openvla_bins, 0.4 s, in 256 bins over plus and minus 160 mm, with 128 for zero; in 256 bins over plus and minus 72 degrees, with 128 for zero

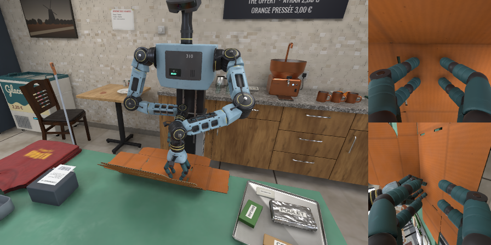R -59 107 995, -23 79 -56, 11 60 79, 25, tips 19 -20 131, 19 21 131, -19 21 131, -19 -20 131. L -31 235 855, -2 91 41, -96 -12 24, 30, tips 19 23 131, 19 -23 131, -19 -23 131, -19 23 131. Base. Camera 1364, 2 -91 -41

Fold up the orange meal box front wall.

121 160 170 106 127 133 56 128 128 128 128 128 128 128 128 128 128 128 128 128 128 128 128 128 128 68 128 128 128 128 128 128 128 128 128 128 128 128 128 128 128
